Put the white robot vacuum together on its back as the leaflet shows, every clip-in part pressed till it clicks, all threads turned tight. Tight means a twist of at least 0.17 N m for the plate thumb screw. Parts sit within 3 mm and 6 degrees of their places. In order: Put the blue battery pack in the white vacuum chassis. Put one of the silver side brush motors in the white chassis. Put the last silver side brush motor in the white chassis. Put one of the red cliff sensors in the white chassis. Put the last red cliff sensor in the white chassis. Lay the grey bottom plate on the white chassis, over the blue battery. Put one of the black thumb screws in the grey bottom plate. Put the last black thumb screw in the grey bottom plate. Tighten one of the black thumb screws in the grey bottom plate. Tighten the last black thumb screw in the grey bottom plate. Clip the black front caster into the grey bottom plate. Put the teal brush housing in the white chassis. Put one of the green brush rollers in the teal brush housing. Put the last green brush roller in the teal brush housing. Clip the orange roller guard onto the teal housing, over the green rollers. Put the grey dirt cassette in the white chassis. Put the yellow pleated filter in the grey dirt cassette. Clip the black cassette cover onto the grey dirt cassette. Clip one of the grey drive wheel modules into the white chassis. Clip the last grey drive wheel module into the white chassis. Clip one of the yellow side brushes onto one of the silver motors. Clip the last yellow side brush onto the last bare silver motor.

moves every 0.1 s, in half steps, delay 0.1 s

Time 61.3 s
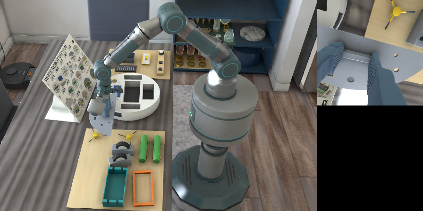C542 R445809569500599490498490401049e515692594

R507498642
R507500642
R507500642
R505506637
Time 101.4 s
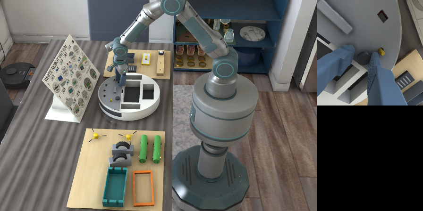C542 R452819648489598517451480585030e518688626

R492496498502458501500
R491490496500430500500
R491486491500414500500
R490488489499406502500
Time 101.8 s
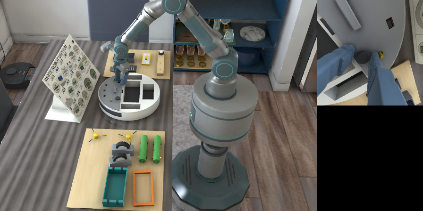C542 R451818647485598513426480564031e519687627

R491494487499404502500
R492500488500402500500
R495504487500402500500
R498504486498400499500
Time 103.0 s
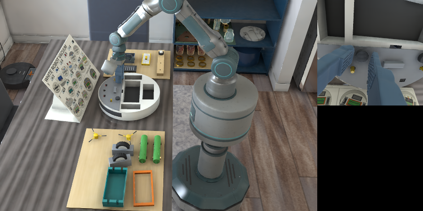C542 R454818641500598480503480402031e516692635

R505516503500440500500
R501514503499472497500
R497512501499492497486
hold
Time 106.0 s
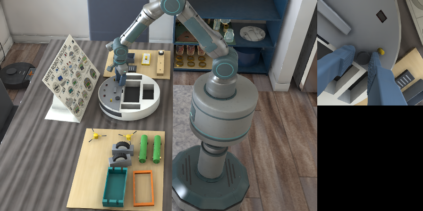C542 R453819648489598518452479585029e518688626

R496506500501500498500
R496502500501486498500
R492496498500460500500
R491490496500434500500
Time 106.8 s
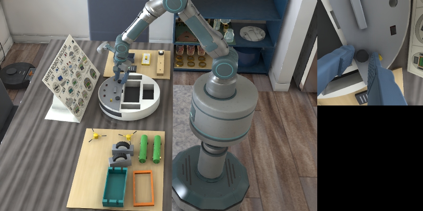C542 R451816646481598508410480539030e522685629

R494504489498404499500
R497504488500402500500
R500504485499396502500
R505502485497390501500
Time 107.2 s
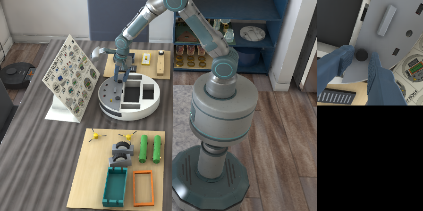C542 R450816644480598497404480482030e522685631

R506502487498386499500
R508504488498384499500
R509508491498382499500
R511514494498382499500
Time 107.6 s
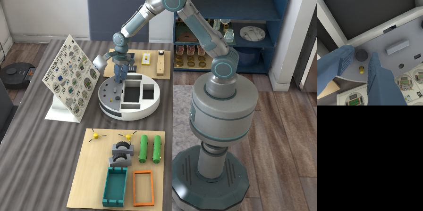C542 R453816642490598482452480414030e519689635

R510518498500390500496
R511520501500408500500
R506516501498434499500
R501514503499466497500
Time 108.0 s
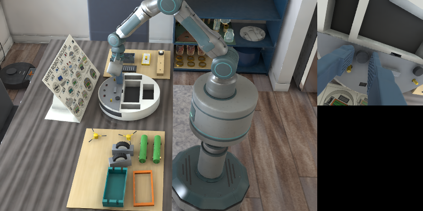C542 R455819641504598480520480404027e515693636

R497512503501488498486
hold
hold
hold
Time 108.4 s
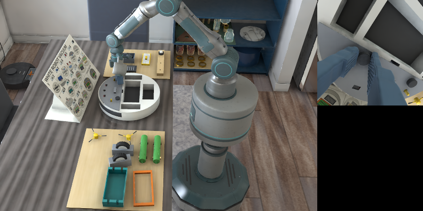C542 R455820642506598480530479407022e514694636

hold
hold
R495506497500528500500
R492504498500556500500
R489504499500586500500
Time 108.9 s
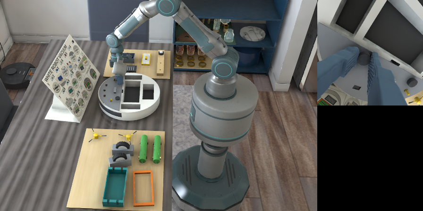C542 R455820642504598479519479404022e515693636

R487504500501604498500
R486504502501616498500
R487504505500618500500
R489504506500616500500
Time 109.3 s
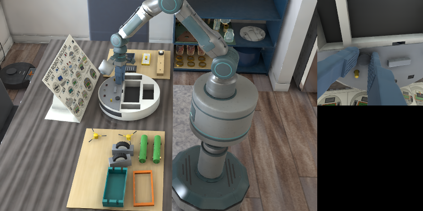C542 R453820642490598481451479416022e518690635

R490504508500614500500
R494504508500608500500
R496504509500602500500
R498504508500596500500
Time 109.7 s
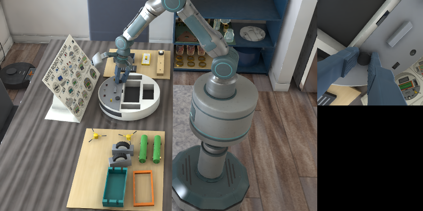C542 R451820644479598494406479474022e520687632

R498504508498594499500
R501504507498592499500
R501504507500590500500
R504504506500592500500
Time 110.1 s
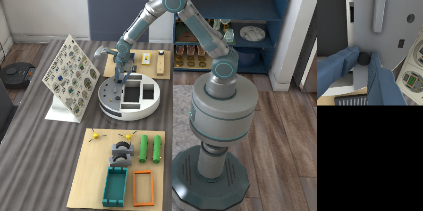C542 R451820646480598505407479529022e520686629

R504504506500588500500
R505504504500580500500
R504504502500558500510
R500504500500530500508
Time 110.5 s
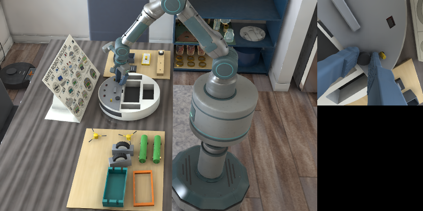C542 R452820648486598516439479577022e519687627

hold
hold
hold
hold
R496506498501500498500
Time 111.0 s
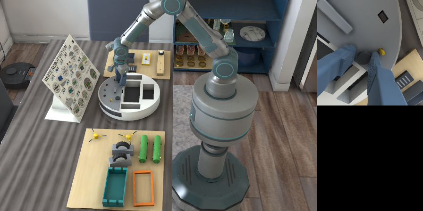C542 R453819648488598517450479584029e518687626

R496506500501502498500
R494502499500488500500
R492496498500462500500
R491490496500434500500
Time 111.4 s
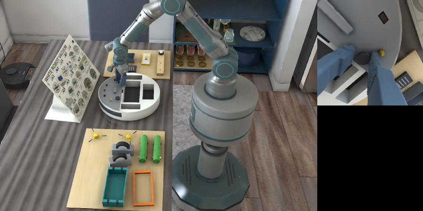C542 R452819648488598516441480579030e519687627

R491486491500414500500
R490488489499406502500
R492494488499404502500
R492500488500404500500
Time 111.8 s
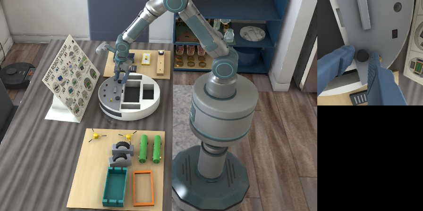C542 R451816646480598506407479530030e522685629

R495502487500402500500
R497504488498400499500
R501504487497396501500
R502504486497390501500
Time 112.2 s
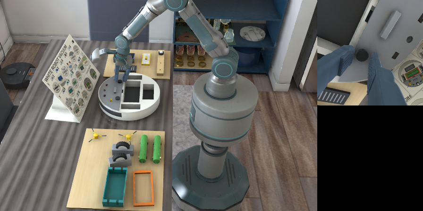C542 R451816644481598492409480463030e522686632

R506502487497386501500
R508504488500384500500
R510508492500384500500
R511516494498384499500
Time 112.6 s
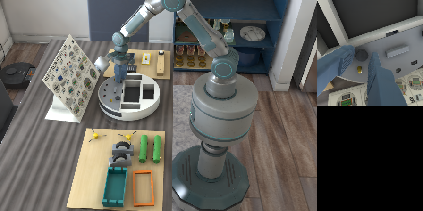C542 R453816642490598482455480413030e520688634

R510518498498392499497
R509520500501410498500
R506516501501436498500
R502514501501468498500
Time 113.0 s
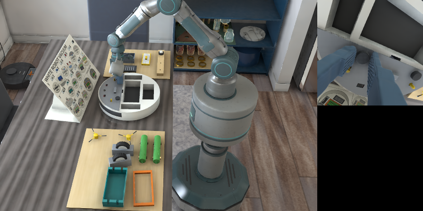C542 R455819642505598481525480405027e515693635

R497512501498490499485
hold
hold
hold
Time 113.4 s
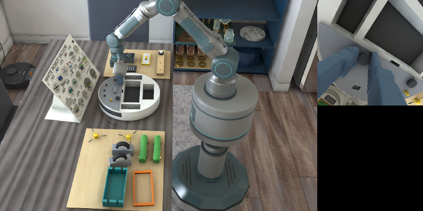C542 R455820642506598480530479407022e514694636

hold
hold
R495506497500528500500
R492504498500556500500
R489504499500586500500
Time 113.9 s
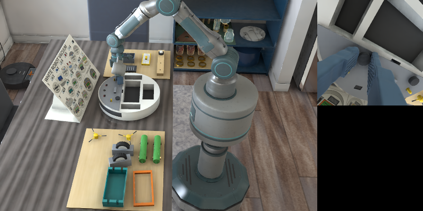C542 R455820642503598479513479403022e515693636

R487504500500604500500
R486504502500616500500
R488504503498618499500
R489504506498616499500
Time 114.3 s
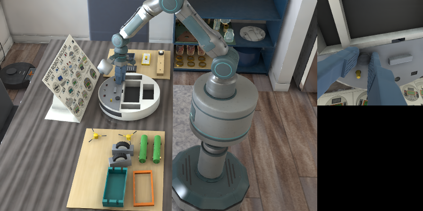C542 R453820643487598483443479421022e518689635

R490504507501614498500
R494504508501610498500
R496504509500602500500
R498504508500596500500
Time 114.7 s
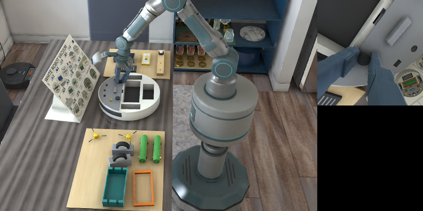C542 R451820645479598496404479482022e520687632

R498504508500592500500
R501504507500590500500
R501504507500592500500
R503504508500594500500
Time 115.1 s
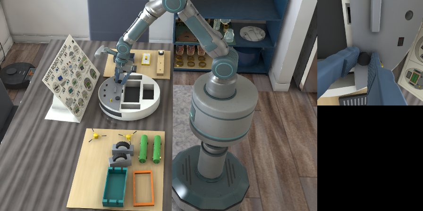C542 R451820646481598509412479543022e520686628

R504504506500588500500
R505504504500580500500
R504504502500558500510
R500504500500530500509
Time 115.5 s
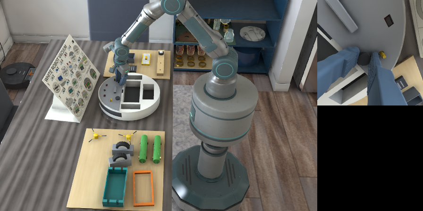C542 R452820648488598517444479580022e519687627

hold
hold
hold
hold
